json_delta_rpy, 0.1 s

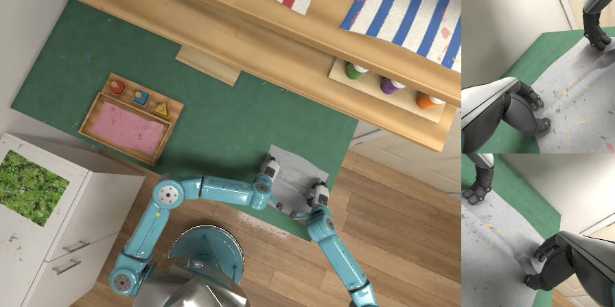R 607 -243 865, 0 0 -100, 100 -6 0, 39, tips 15 19 124, 21 72 125, 4 75 125. L 619 -53 864, 0 0 -100, -100 6 0, 26, tips 16 -26 123, 21 -65 124, 4 -68 124. Base. Camera 514 69 1932, 10 4 -99, 41 -91 0

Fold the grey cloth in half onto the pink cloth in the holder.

{"right": {"position": {"x": -1.7, "y": 0.0, "z": -0.1}, "grip": 0.39, "index": {"index_x": 0.0, "index_y": -1.3, "index_z": -0.2}, "middle": {"middle_x": 0.0, "middle_y": -1.2, "middle_z": 0.0}}, "left": {"position": {"x": -1.4, "y": 0.4, "z": -0.1}, "grip": 0.05, "thumb": {"thumb_x": 0.3, "thumb_y": -0.9, "thumb_z": -0.3}, "index": {"index_x": -0.5, "index_y": 1.3, "index_z": -0.4}, "middle": {"middle_x": 0.0, "middle_y": 1.7, "middle_z": 0.1}}}
